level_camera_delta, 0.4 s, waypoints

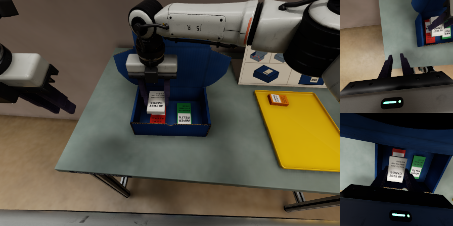R -45 406 347, 0 100 -1, 100 0 -3, 57. L -264 304 239, 1 97 26, 100 0 -2, 28. Base. Head 2 54. Camera 496, 0 81 59, 100 0 0

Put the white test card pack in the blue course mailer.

R499553501501500501517 L500500500 E500499
